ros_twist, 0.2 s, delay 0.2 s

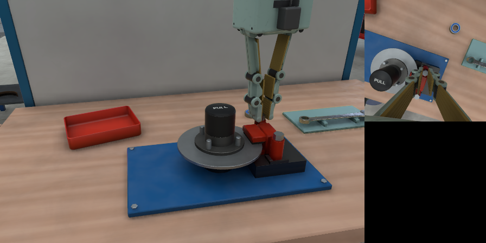R 694 -560 111, 0 0 -100, 20 -98 0, 15. Camera 144 -305 372, 89 -14 -44, -16 -99 -3

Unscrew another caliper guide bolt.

twist: {linear: {x: 0.000, y: 0.000, z: 0.000}, angular: {x: 0.00, y: 0.00, z: 1.54}}
gripper: {position: 0.000}
